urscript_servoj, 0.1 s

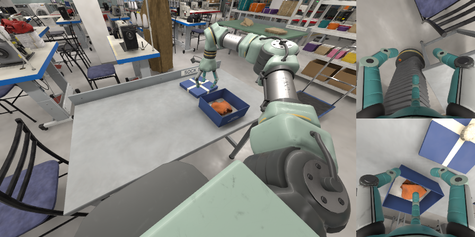R joints 110 57 -111 64 -115 111 -116, 532 -516 131, -1 1 -100, -10 -99 -1, 72, tips 0 -44 146, 38 22 147, -39 23 146. L joints 120 75 -99 99 -132 139 -29, 402 476 209, 0 0 -100, 100 -2 0, 82, tips 0 49 146, 42 -25 146, -43 -25 146. Torso joints 271. Base. Head -33 47. Camera 92 -44 505, 57 -37 -73, -54 -84 0
servoj([1.9131, 1.0026, -1.9336, 1.1116, -2.0024, 1.9453, -2.0237]) # right
rq_move(125) # right
set_thumb([0.000, -0.044, 0.146]) # right
set_index([0.038, 0.022, 0.147]) # right
set_middle([-0.039, 0.023, 0.146]) # right
servoj([2.0956, 1.3076, -1.7287, 1.7337, -2.3081, 2.4257, -0.4979]) # left
rq_move(107) # left
set_thumb([0.000, 0.049, 0.146]) # left
set_index([0.042, -0.025, 0.146]) # left
set_middle([-0.043, -0.025, 0.146]) # left
set_torso([0.271])
set_base([0.000, 0.000, 0.0000])
set_head([-0.5755, 0.8204])

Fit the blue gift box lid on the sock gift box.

servoj([1.8341, 0.8124, -1.9213, 0.8056, -1.9527, 1.9284, -2.1300]) # right
rq_move(140) # right
set_thumb([0.000, -0.040, 0.146]) # right
set_index([0.034, 0.019, 0.147]) # right
set_middle([-0.035, 0.020, 0.146]) # right
rq_move(106) # left
set_thumb([0.000, 0.050, 0.146]) # left
set_base([0.000, 0.000, 0.0002])
